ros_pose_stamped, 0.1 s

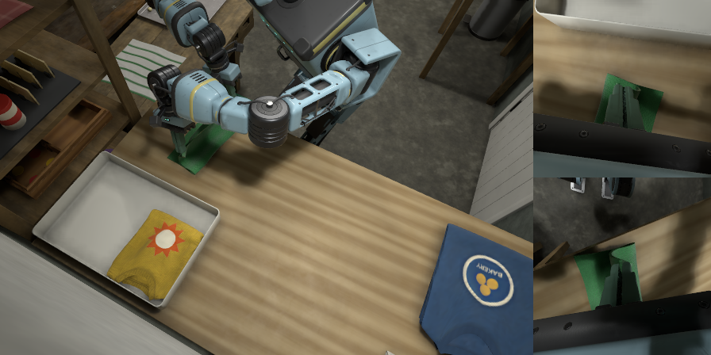R 350 16 97, -15 26 -95, -39 87 30, 3. L 580 111 97, 16 40 -90, 47 -84 -29, 2. Base. Camera 701 698 991, -28 -37 -89, -84 54 4
right_pose: {position: {x: 0.3499, y: 0.0159, z: 0.0971}, orientation: {x: 0.209, y: -0.966, z: -0.146, w: 0.045}}
right_gripper: {position: 0.0032}
left_pose: {position: {x: 0.5803, y: 0.1106, z: 0.0973}, orientation: {x: -0.950, y: -0.222, z: -0.129, w: 0.180}}
left_gripper: {position: 0.0020}
base: {forward: 0.0000, left: 0.0000, turn_left: 0.000}

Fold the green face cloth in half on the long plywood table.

right_pose: {position: {x: 0.3417, y: 0.0365, z: 0.1098}, orientation: {x: 0.210, y: -0.971, z: -0.113, w: 0.035}}
right_gripper: {position: 0.0000}
left_pose: {position: {x: 0.5715, y: 0.1318, z: 0.1122}, orientation: {x: -0.954, y: -0.218, z: -0.134, w: 0.156}}
left_gripper: {position: 0.0000}
base: {forward: -0.0002, left: -0.0001, turn_left: 0.000}
